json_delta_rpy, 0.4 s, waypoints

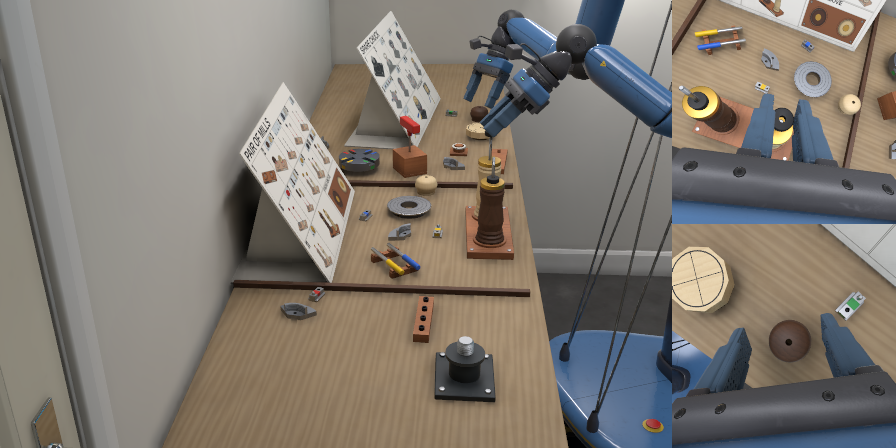R 243 -575 880, 47 18 -86, 36 -93 0, 72. L 484 23 1038, 70 -13 -70, -19 -98 0, 22. Base. Camera 1161 1468 1614, -21 -87 -45, -97 25 -4

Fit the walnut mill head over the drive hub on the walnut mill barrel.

{"right": {"position": {"x": 0.5, "y": -2.3, "z": -32.4}, "rotation": {"roll": -0.1, "pitch": 0.0, "yaw": 0.0}, "grip": 0.65}, "left": {"position": {"x": -0.8, "y": -0.7, "z": -33.3}, "rotation": {"roll": 0.0, "pitch": 0.1, "yaw": 0.0}, "grip": 0.13}, "base": {"forward": 0.0, "left": 0.1, "turn_left": 0.0}}
